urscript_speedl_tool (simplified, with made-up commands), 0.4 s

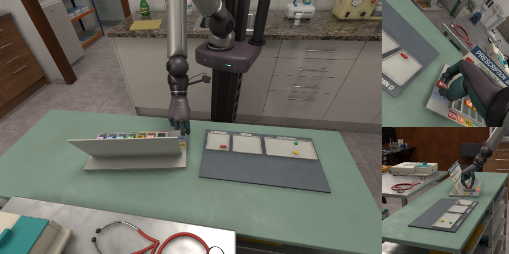R -44 535 538, 0 100 0, 2 0 -100, 14, tips 15 27 124, 24 56 126, 6 56 126, -10 42 58, -21 42 52. Base. Camera 1414, -3 69 72, 100 4 0

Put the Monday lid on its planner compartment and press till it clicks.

speedl(in_tool([-0.149, 0.006, -0.003, -0.02, -0.01, -0.05]), a=5)
rq_move(255)
set_thumb([0.004, 0.000, 0.000])
set_index([-0.001, -0.003, 0.001])
set_middle([0.000, 0.000, 0.000])
set_ring([0.000, 0.000, 0.000])
set_little([0.000, 0.000, 0.000])
set_base([0.000, 0.000, 0.000])
